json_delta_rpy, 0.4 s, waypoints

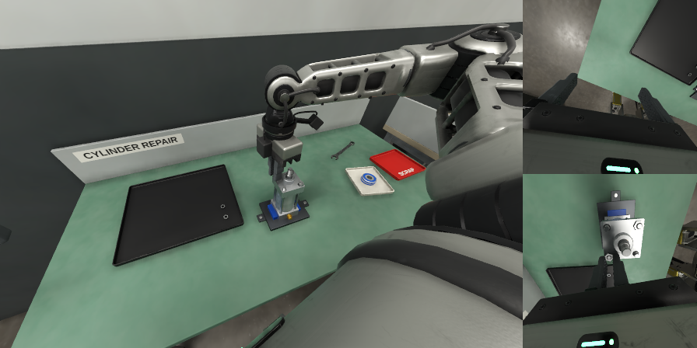R 358 -249 159, 0 0 -100, -100 6 0, 12. L 395 257 253, 0 0 -100, 0 -100 0, 110. Base. Head -33 45. Camera 108 -44 477, 59 -39 -71, -54 -84 0

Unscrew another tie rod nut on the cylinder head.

{"right": {"position": {"x": 1.6, "y": -1.3, "z": 0.1}, "rotation": {"roll": 0.0, "pitch": 0.0, "yaw": -17.1}, "grip": 0.24}, "left": {"position": {"x": 0.1, "y": -0.3, "z": 0.0}}, "head": {"pan": 0.1, "tilt": 0.0}}
